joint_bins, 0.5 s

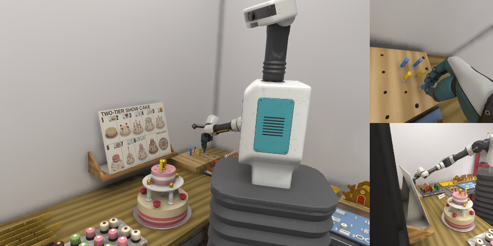R joints -9 65 61 32 -44 64, 302 -810 121, 0 -7 -100, 35 -93 7, 4, tips 16 35 124, 24 53 125, 7 54 126, -10 42 57, -22 41 51. Torso joints 445. Base. Camera 69 837 691, 21 -95 -25, -97 -23 4

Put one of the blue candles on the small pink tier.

137 134 190 140 59 86 0 128 132 127 128 128 128 128 127 127 128 128 128 128 128 128 128 128 128 128
